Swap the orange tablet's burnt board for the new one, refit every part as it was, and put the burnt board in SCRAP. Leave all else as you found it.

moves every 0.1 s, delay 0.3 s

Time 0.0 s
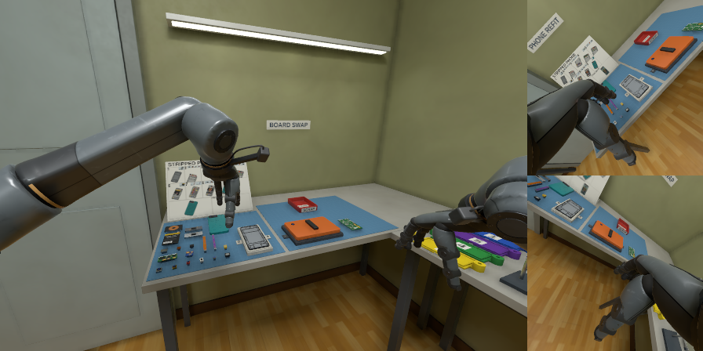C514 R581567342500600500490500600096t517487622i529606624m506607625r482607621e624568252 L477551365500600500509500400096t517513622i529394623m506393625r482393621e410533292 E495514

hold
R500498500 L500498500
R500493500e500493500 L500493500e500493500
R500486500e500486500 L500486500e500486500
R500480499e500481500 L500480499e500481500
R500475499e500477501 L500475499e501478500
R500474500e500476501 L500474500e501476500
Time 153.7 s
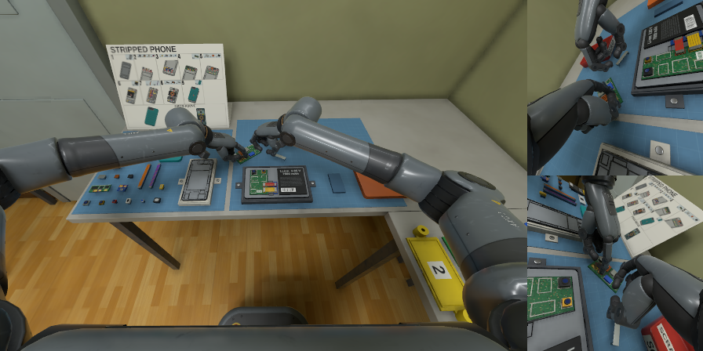C552 R497623378495600502425495565004t518532607i525561609m506544575r487540566e585579300 L466631370497600497423496436000t535423595i530387619m506460565r487462559e391557292 E500552

R479509502500516499500 Li499507503
R484509500500512499500
R489508499500507499500 Li499507503
R495505500500503500500 Li499508503
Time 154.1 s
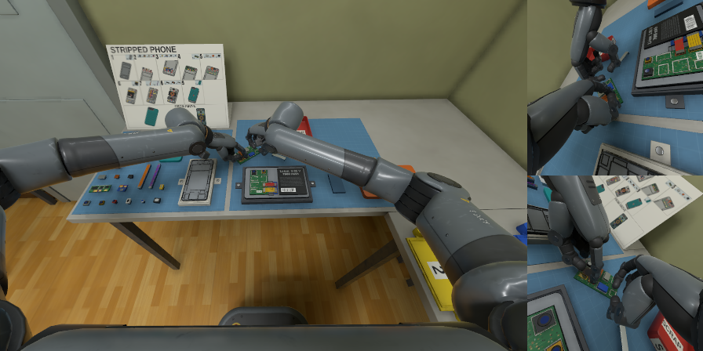C552 R490627382497600503444496583004t518532607i525561609m506544575r487540566e576582303 L466631370497600498423496436000t535423595i530388620m506460565r487462559e391557292 E500552

R498502500
Li499508503
Li499507502
hold
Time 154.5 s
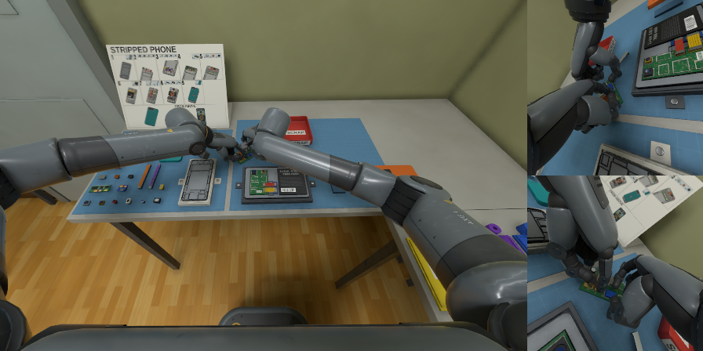C552 R486629382497600503452496588004t518532607i525561609m506544575r487540566e571585303 L466631370497600498423497436000t535423595i530388620m506460565r487462559e391557292 E500552

Li499508502
R500501502 Li499509503
hold
R500501502
Li499509503
R500501501 Li499510503
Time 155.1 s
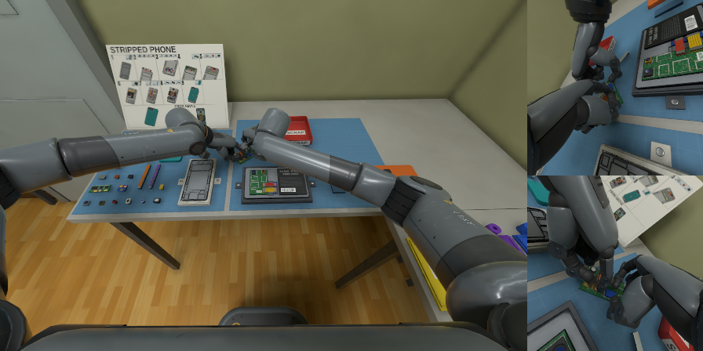C552 R486629382497600503452496588004t518532607i525561609m506544575r487540566e570585303 L466631370497600498423497436000t535423595i530389620m506460565r487462559e391557292 E500552

hold
R500503501
R500505502
R500507502 Li499510504
R499507501
R499505501
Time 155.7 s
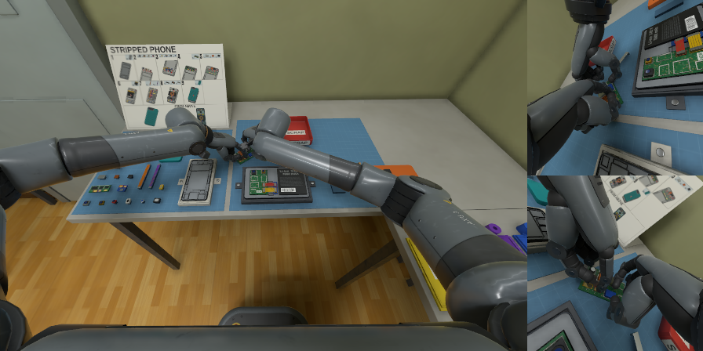C552 R486629382497600503452496588004t518532607i525561609m506544575r487540566e570585303 L466631370497600498423497436000t535423595i530389620m506460565r487462559e391557292 E500552

hold
hold
Rt500503500i500498501
Rt500505500i500496501 Li499510503
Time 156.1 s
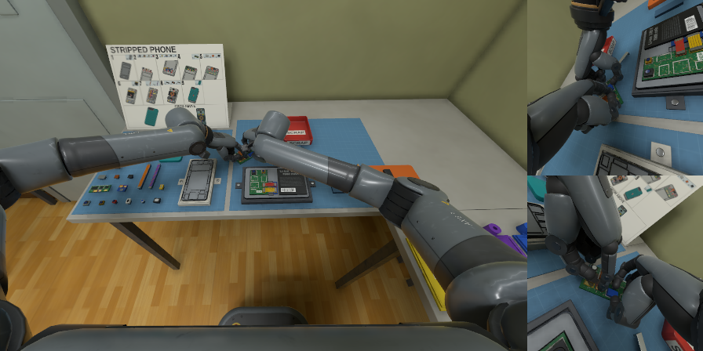C552 R486631383497600503452496588004t518532607i525560608m506544575r487540566e570586303 L466631370497600498423497436000t535423595i530389621m506460565r487462559e391557293 E500552

Rt500505500
Rt500499500i500495500
Rt501502499i500497498 Li499511503
Rt501509495i499491494m500500497r500501498
Rt502516492i499487491r500500497
Rt503517491i499485490m500500497r500500497
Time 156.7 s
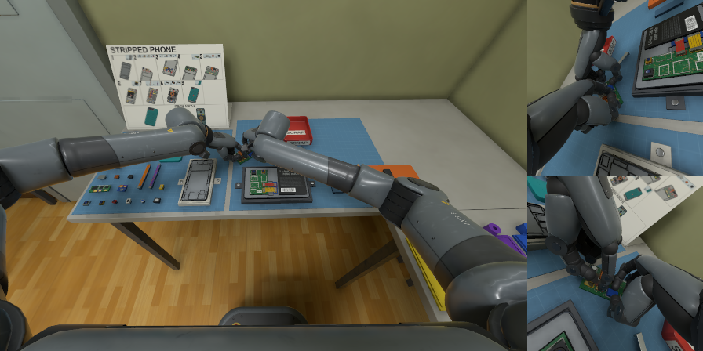C552 R486631383497600503452496588000t517534608i525558609m506544575r487540566e570586303 L466631370497600498423497436000t535423595i530389621m506460565r487462559e391557293 E500552

Rt503518491i499484489m500500497r500500497
Rm500500497r500500497
Rm500500497r500500497
Rm500500497r500500497 Li499511503
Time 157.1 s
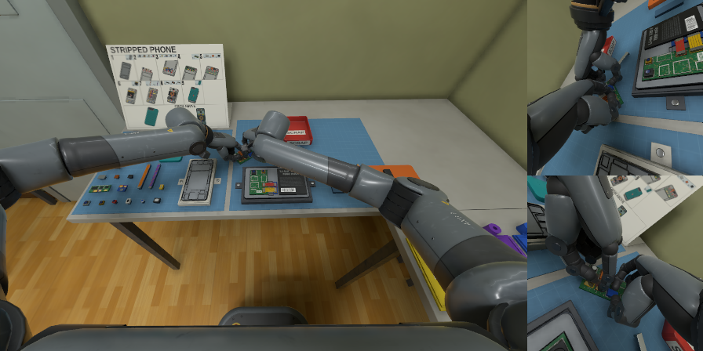C552 R486631383497600503452496588000t517534607i525557609m506544571r487540563e570586303 L466631370497600498423497436000t535423595i530389620m506460565r487462559e391557293 E500552

hold
Rm500500497r500501498 Li499512504
R501502500
R501501500
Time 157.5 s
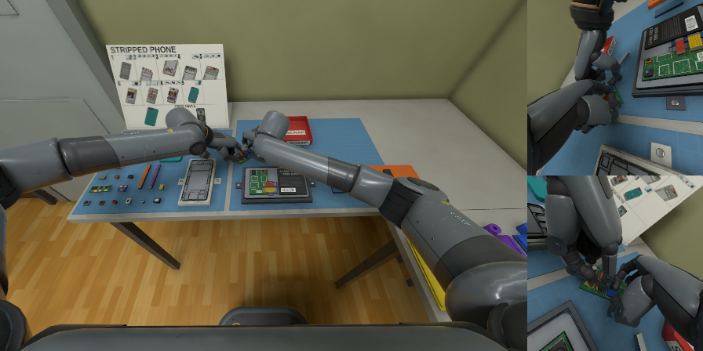C552 R486631383497600503452496588000t517534608i525557609m506544567r487540559e570586303 L466631370497600498423497436000t535423595i530389620m506460565r487462559e391557293 E500552

R500499501m500501498r500501499
R500497501
R500495501
R500492501
R500491501
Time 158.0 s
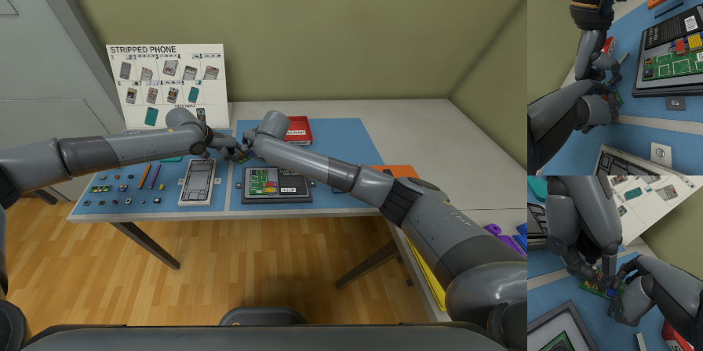C552 R486631383497600503452496588000t517534608i525557609m506544565r487541558e570586303 L467631370498600498423497436000t535423595i530390621m506460565r487462559e391557292 E500552

R500492501
R500495501
hold
hold
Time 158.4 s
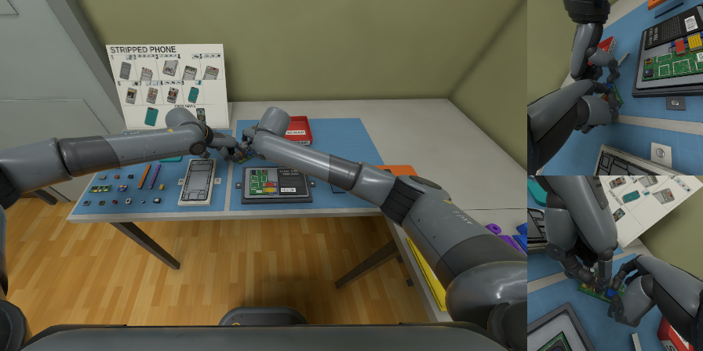C552 R486628383497600503452496588000t517534608i525557609m506545563r487542557e570585303 L466631370498600498423497436000t535423595i530390621m506460565r487462559e391557293 E500552

R507498501500495500500 L500505500
R515494500500490499500t503515492i499485490r500501499 L503500502
R519492497499486499500i499486491 L504495503i499511503
R520491493498484499500t503514493i499487491 L501491501498499503500
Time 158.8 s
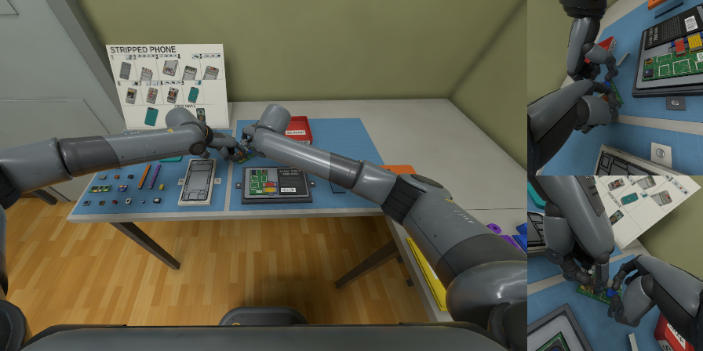C552 R486627383497600503452496588000t517534608i525557609m506545563r487542557e570584303 L466631370498600498423497436000t535423595i530390621m506460565r487462559e391557292 E500552

R517491485499483499500t503513493e524487496 L490489494499495502500i500505501
R513492478499482499500i499487492 L480489488500491501500i501493498
R508494474499482499500i499488492 L478496487500491500500i501490497
R505496473498482499500 L483502490500493500500i501490497
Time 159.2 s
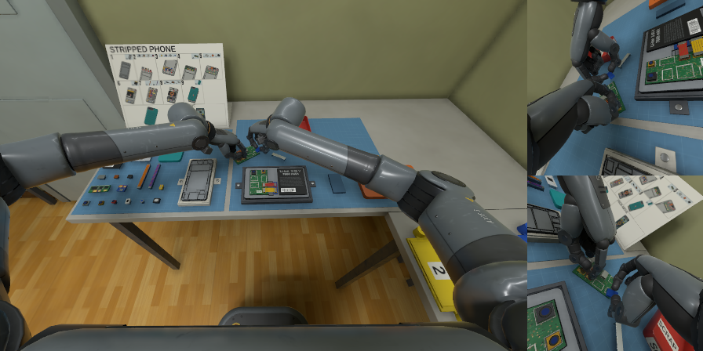C552 R494624381498600502436498577000t517534608i525557609m506545563r486543556e578581302 L467629371495600496424493436000t535423595i528401624m506460565r487462559e392556293 E500552

R502499473498482499500t503512494 L491504495
R500500473498482499500 L497502499499499500500
R499501473498482499500
R498502473499482499500 Li500499500
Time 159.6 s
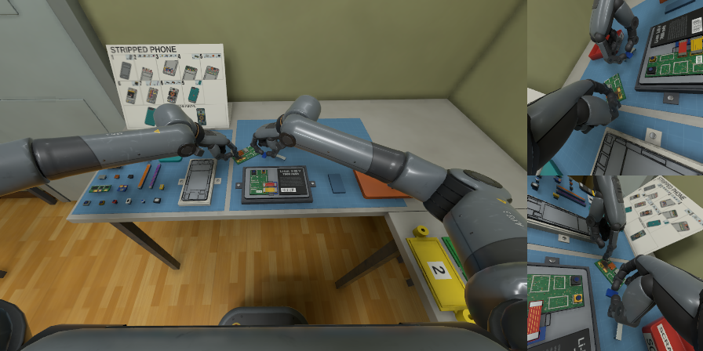C552 R498621370500600501418499557000t517534608i525557609m506545563r486543556e588577300 L459627366495600495432493427000t535423595i529393621m506460565r487462559e386553287 E500552

R496505474499482499500
R496508477499484499500
R497509486499490499500
R499509494499495500500
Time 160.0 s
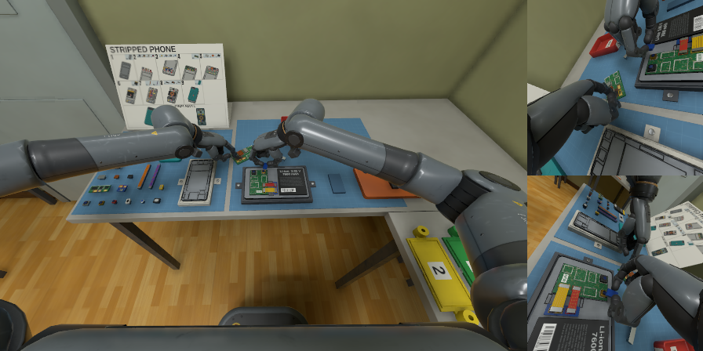C552 R498621358501600500405501532000t517534608i525557609m506545563r486543556e591576298 L459627366495600494433493426000t535423595i529390621m506460565r487462559e386553286 E500552

R500506498
R500502500
hold
hold
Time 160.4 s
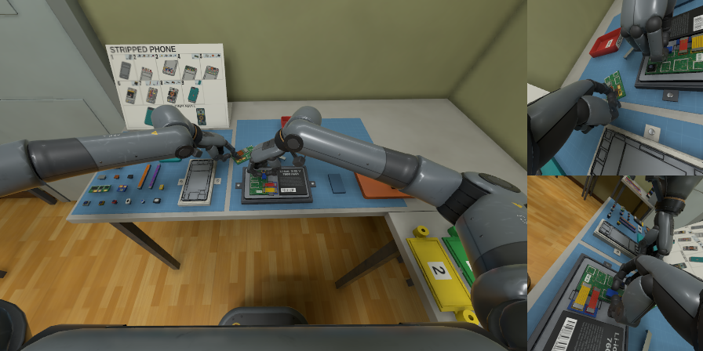C552 R497624352503600499401503516000t517534608i525557609m506545563r486543556e591577297 L459627366495600494433493426000t535423595i530390621m506460565r487462559e386553286 E500552

hold
hold
hold
R500499499
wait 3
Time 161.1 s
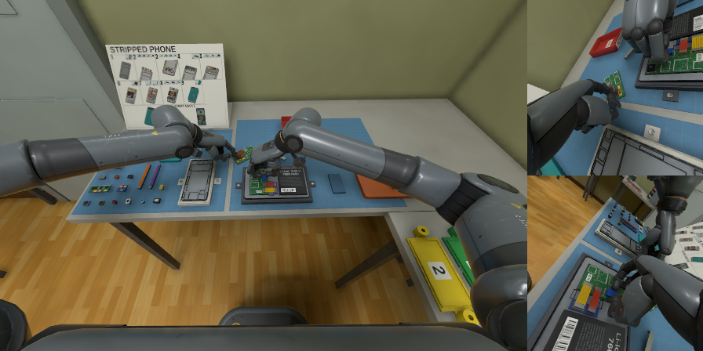C552 R497625351502600499401503515000t517534608i525557609m506545563r486543556e591577297 L459627366495600494433493426000t535423595i530390621m506460565r487462559e386553286 E500552

R500501500498500500500
R500502501496499500500
R500502501497499500500
R500502500
R500502499
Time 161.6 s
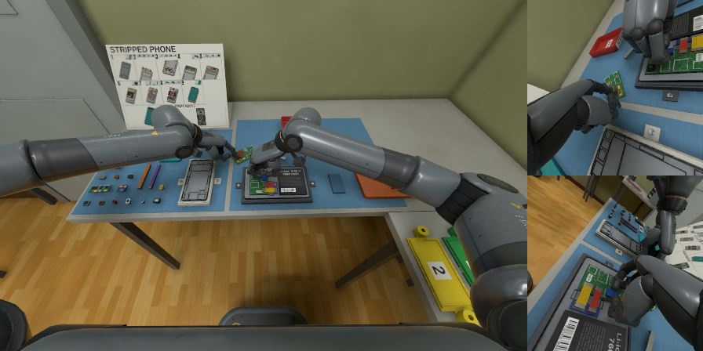C552 R497626351502600497401503515000t517534608i525557609m506545563r486543556e591577297 L459627366495600494433493426000t535423595i530390621m506460565r487462559e386553287 E500552

R500502499 L500500499
hold
hold
hold
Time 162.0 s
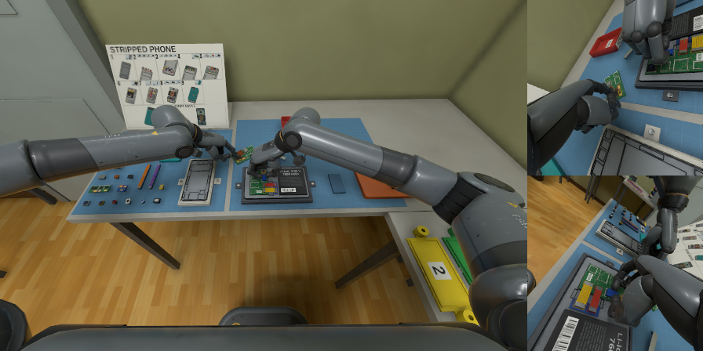C552 R497626351503600495401503515000t517534608i525557609m506545563r486543556e590577298 L459627366495600494433493426000t535423595i530390621m506460565r487462559e386553287 E500552

R500498500
R500496500
R499496500502500502500
R499497500503499503500
R501501499502499502500
R500503500
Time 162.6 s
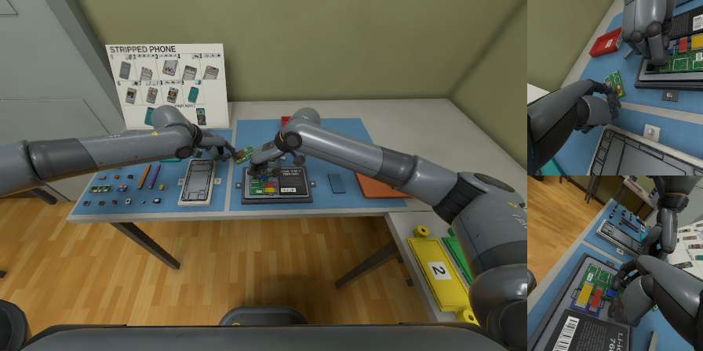C552 R497626351503600495401503514000t517534608i525557609m506545563r486543556e590577298 L459627366495600494433493426000t535423595i530390621m506460565r487462559e386553286 E500552

R500503500
R500502500
hold
hold
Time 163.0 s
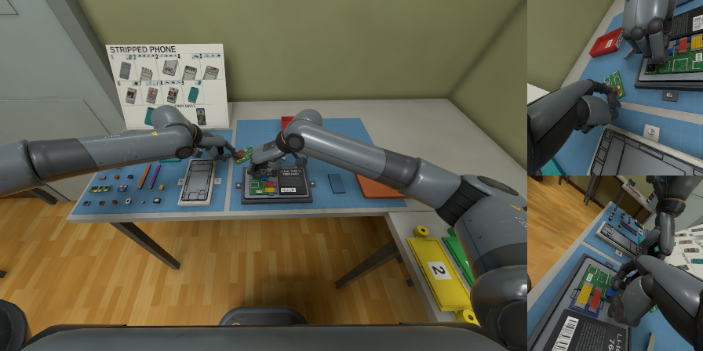C552 R496626351499600498401500514000t517534608i525557609m506545563r486543556e591578297 L458627366495600494433493426000t535423595i530390621m506460565r487462559e386553286 E500552

R501502500t504512494i499489493
R501503499499499499500
R501505499500499500500t503511494
R501507499502500501500i499490494
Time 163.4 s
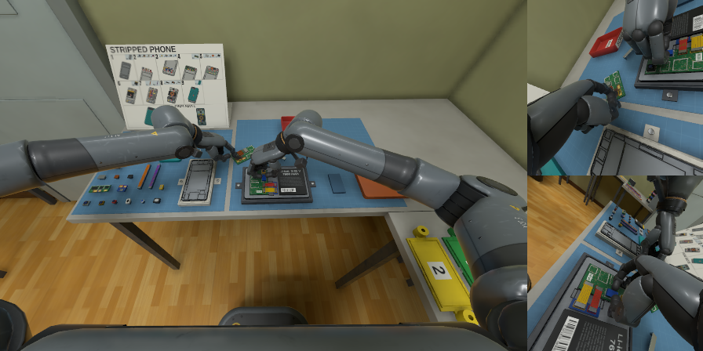C552 R496626351500600498401500514000t517534608i525557609m506545563r486543556e591578297 L459627366495600494433493426000t535423595i530390621m506460565r487462559e386553286 E500552

R501504499502500501500
R501501499t503509496i500493497
Rt501503499i500497499
Rt500499500i500501500
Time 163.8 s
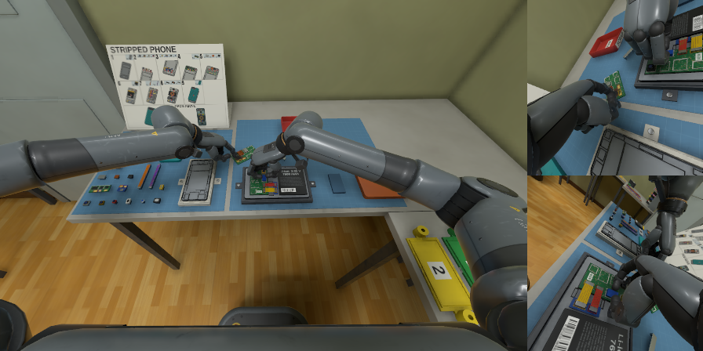C552 R497627352499600500401499513001t517533608i525556608m506545563r486543556e591578296 L459627366495600494433493426000t535423595i530390621m506460565r487462559e386553287 E500552

Rt500498500
Rt500497500i500502500
Rt500497500i500503500
Ri500503500
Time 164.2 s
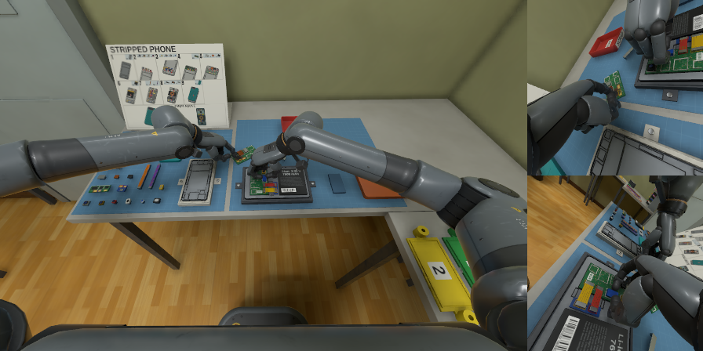C552 R497627351499600500401499513001t517533608i525557608m506545563r486543556e592578296 L459627366495600494433493426000t535423595i530390621m506460565r487462559e386553286 E500552

Ri500503500m500499505r500498504
R500499500500500501500m500498507r500499505
R501497501500502504500m500499507r500500506
R501495501500503507500t501501500m500500506r500499506
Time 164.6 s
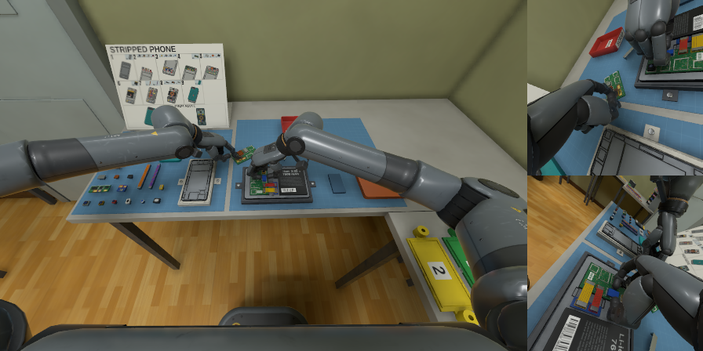C552 R497627351499600500401499513006t517530608i525560608m506545563r486543556e592578296 L459627366495600494433493426000t535423595i530390621m506460565r487462559e386553286 E500552

R501496500500502505500
Rm500500503r500499503
hold
Rt500503500i500498501r500500501
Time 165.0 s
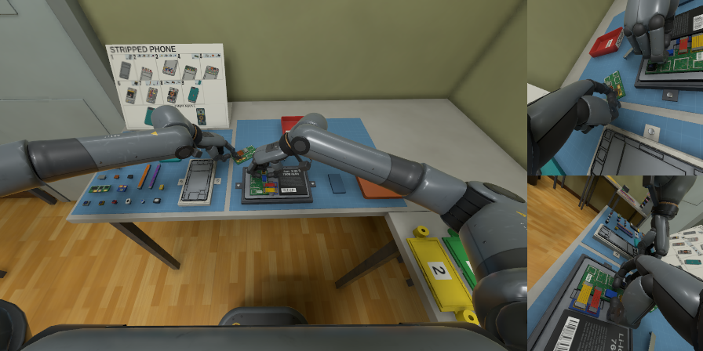C552 R497626351493600500401493515006t517530608i525561608m506543572r487542563e593579294 L459627366495600494433493426000t535423595i530390621m506460565r487462559e386553286 E500552

Rt500505500i500496501
Ri500495500
Rt500503500i500494500
Rt500503500i500495500
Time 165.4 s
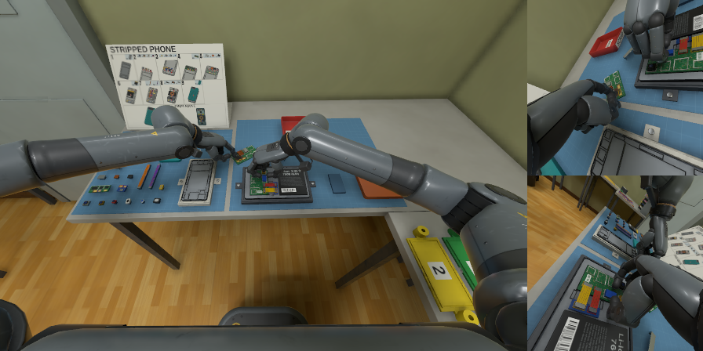C552 R497626351492600500402492516004t518531608i525561609m506543575r487541566e594579294 L459627366495600494433493426000t535423595i530390621m506460565r487462559e386553286 E500552

Rt500503500i500495500
Rt500504500i500496500
Rt500504500
Rt500500499i500499499
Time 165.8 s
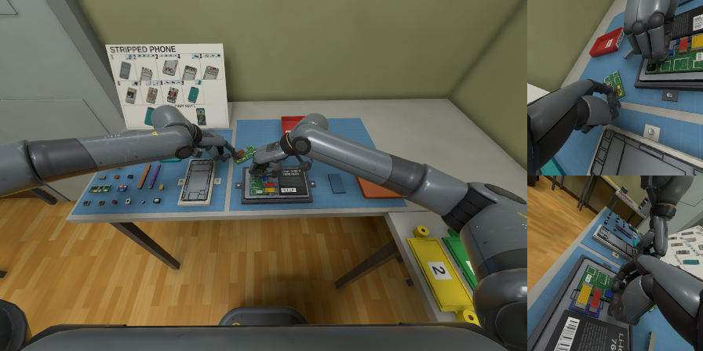C552 R497626351492600500402492516000t518536608i525554609m506543575r487541566e594579294 L459627366495600494433493426000t535423595i530390621m506460565r487462559e386553286 E500552

Rt501503498i500496498m500500499
R500501500t500502498i500497498m500500497r500500498
R500503500r500500497e501498501
R500506499m500500497r500500497
R501507500i500498499m500500497r500500497
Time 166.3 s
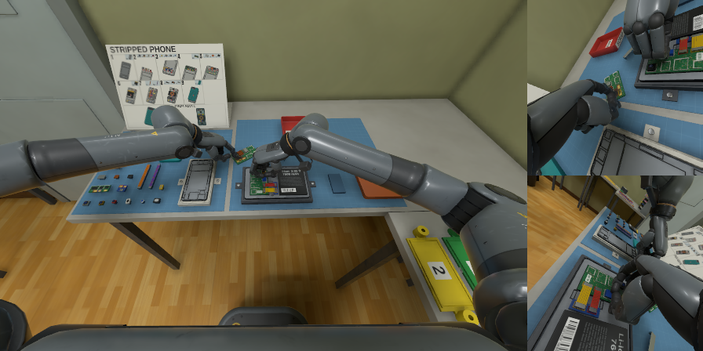C552 R497626351492600500402492516000t517539607i524550609m506543574r487541566e594579294 L459627366495600494433493426000t535423595i530390621m506460565r487462559e386553286 E500552

R501509500t501505498i500495497
R501512500499500500500t502509497i500492496m500500497r500501498
R501514499t502509497i499492496m500500497r500500497
Rm500500497r500500497
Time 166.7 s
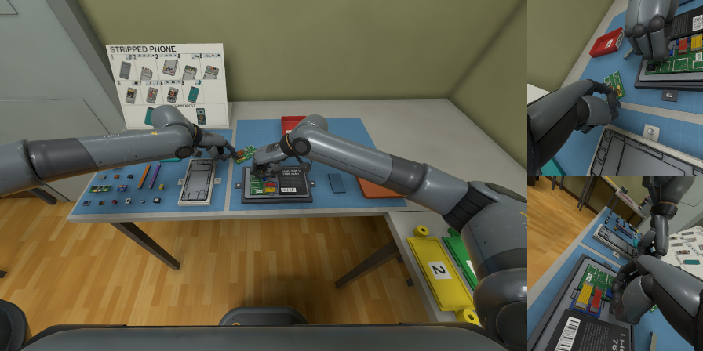C552 R497626352491600500402492516000t517539606i524550608m506543570r487541563e594579294 L459627366495600494433493426000t535423595i530390621m506460565r487462559e386553287 E500552

Rm500500497r500501497
hold
Rm500501498r500501498
R501513500r500501499
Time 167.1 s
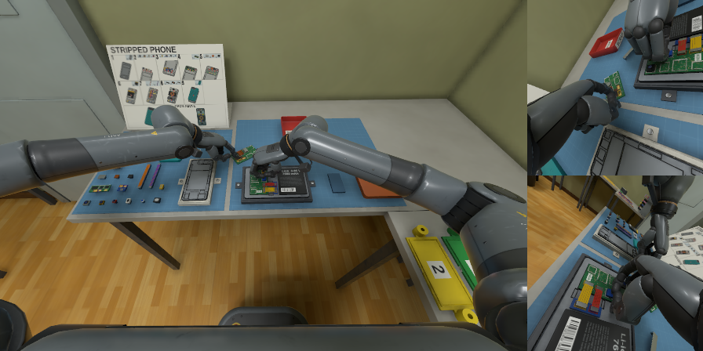C552 R496627352491600500402491516000t516540605i524549607m506544566r487541559e594579295 L458627366495600495433493426000t535423595i530390621m506460565r487462559e386553287 E500552

R501507500m500501499
R501500500
R499493504500504500500
R498487509500508500500t502507497i499493496
R496486516500512500500t502503498i500498497m500500502r500499502
R494491523500515499500t501494500i501508500m500500506r500499505
